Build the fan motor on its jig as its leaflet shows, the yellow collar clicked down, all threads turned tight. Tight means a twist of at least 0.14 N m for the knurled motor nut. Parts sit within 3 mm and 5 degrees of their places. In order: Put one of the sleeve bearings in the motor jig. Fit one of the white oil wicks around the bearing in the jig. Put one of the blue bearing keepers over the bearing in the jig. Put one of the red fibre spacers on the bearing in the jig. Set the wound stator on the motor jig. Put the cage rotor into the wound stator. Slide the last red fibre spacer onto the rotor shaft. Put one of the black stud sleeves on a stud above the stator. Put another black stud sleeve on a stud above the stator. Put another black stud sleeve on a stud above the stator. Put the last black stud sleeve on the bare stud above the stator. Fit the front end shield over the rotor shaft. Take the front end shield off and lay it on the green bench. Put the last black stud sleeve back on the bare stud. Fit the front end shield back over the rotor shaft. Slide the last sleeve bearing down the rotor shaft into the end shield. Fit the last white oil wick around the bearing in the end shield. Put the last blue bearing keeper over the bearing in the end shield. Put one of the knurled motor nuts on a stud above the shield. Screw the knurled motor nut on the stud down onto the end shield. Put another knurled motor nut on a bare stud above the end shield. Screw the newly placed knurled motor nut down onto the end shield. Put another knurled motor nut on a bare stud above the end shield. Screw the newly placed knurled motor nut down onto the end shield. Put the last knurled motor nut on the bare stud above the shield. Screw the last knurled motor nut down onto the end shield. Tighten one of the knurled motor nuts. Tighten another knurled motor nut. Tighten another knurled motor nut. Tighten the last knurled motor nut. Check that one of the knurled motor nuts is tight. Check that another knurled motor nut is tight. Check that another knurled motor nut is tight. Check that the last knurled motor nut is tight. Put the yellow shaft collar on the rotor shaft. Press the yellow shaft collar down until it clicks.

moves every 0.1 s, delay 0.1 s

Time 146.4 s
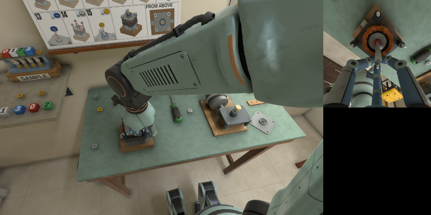C554 R488615310500600500590500544014t500487646i511509647m485509647e547508263

Ri506501500m499500500
Rt500494500m501499499
Rt500496500i504500500
Rt500498500i502499500m502499499
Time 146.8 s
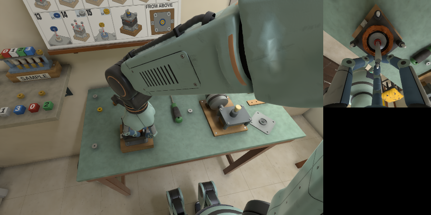C554 R488615310500600500590500544021t500480646i515510646m484509647e547508263

Rt500502500i499498500m504498499
Rt500503500
hold
R499498500t500503499i498497499m503499499
R499489500t500506498i494495497m507496497
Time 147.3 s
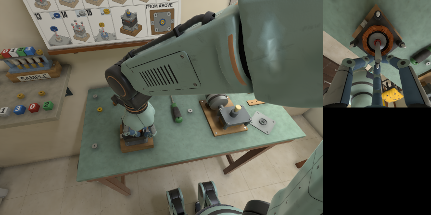C554 R488615310500600500590500544017t500483646i513509646m487508646e547508263

R500480501t500506497i494495496m507496496
R502473501t500500499i499499498m503498497
R506472503t500491502i508505502m495503500
R518474508t500485503i513509503m488507502
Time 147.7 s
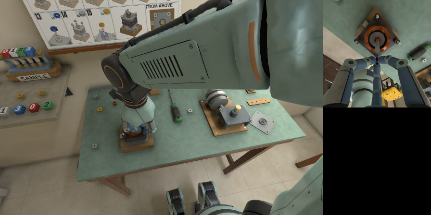C554 R489606311500600501590500544011t500486644i511505644m488506645e551507260

R532478514i512508503m488508502
R545483519
R554488522m496502500
R558492522500499499500
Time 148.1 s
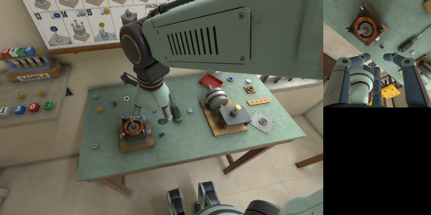C554 R504597317499600500590500544038t500473647i523513647m477514646e557505253

R558495521
R558498521500499499500
R559500520500499499500
R560502519500499499500
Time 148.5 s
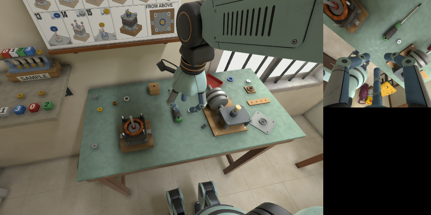C554 R529595326499600500589501545040t500472647i524514647m476514646e556505249

R560503518500499499500
R560505517500499499500
R560507515500498499500
R561510513
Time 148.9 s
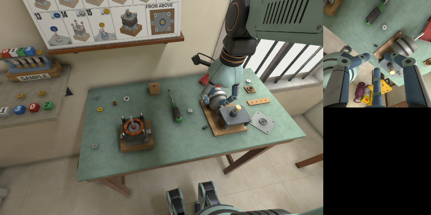C554 R555597334499600500588501547040t500472647i524514647m476514646e553506253

R561512512
R561514509501499499500
R560517506500498499500
R560521503
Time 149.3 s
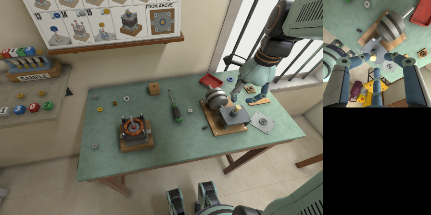C554 R581602338499600500587501548040t500472647i524514647m476514646e556508263

R558525501500499499500
R554530497501498499500
R550535493
R538539491500499499500
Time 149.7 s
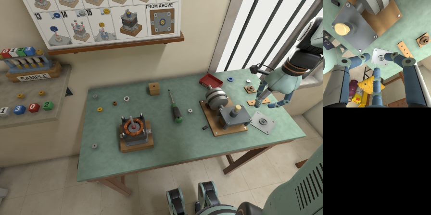C554 R605613338499600500586501551040t500472647i524514647m476514646e565511274

R527541491
R514535494
R505525497
R501513499
